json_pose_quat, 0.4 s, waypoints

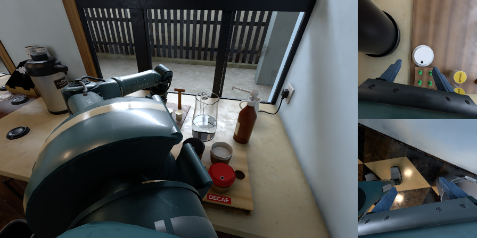R 91 -360 488, 0 -1 -100, 2 -100 1, 110. L 156 716 975, -27 15 -95, 72 69 -10, 79. Base. Head 70 36. Camera 59 82 1420, 28 76 -59, 94 -34 0
{"right": {"position": [0.091, -0.360, 0.488], "rotation": [0.007, 1.000, 0.010, 0.000], "gripper": 0.110}, "left": {"position": [0.156, 0.716, 0.975], "rotation": [0.158, -0.394, -0.905, -0.015], "gripper": 0.079}, "base": [0.000, 0.000, 0.000], "head": [1.221, 0.637]}

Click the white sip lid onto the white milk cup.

{"right": {"position": [0.091, -0.359, 0.488]}, "left": {"position": [0.140, 0.749, 0.928], "rotation": [0.162, -0.261, -0.951, -0.043]}}
